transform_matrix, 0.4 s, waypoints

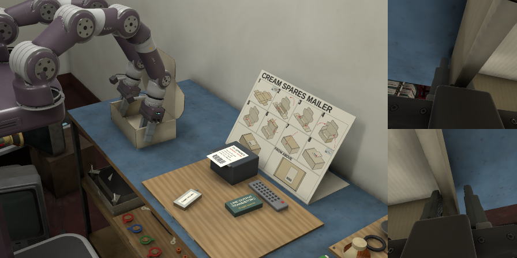R 423 -103 804, -32 -3 -95, -5 -100 5, 36. L 439 137 793, -39 5 -92, -4 -100 -4, 15. Base. Camera -223 -1404 1673, 48 72 -50, 84 -55 1
right matrix: 0.945 -0.050 -0.323 0.423 -0.062 -0.998 -0.027 -0.103 -0.321 0.045 -0.946 0.804; gripper: 0.036
left matrix: 0.919 -0.039 -0.392 0.439 -0.020 -0.998 0.054 0.137 -0.394 -0.042 -0.918 0.793; gripper: 0.015
base: 0.000 0.000 0.000

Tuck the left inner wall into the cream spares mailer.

right matrix: 0.995 -0.049 -0.088 0.424 -0.050 -0.999 -0.007 -0.103 -0.087 0.011 -0.996 0.850
left matrix: 0.917 -0.041 -0.397 0.435 -0.010 -0.997 0.080 0.138 -0.398 -0.069 -0.915 0.772; gripper: 0.012
base: 0.000 0.000 -0.001
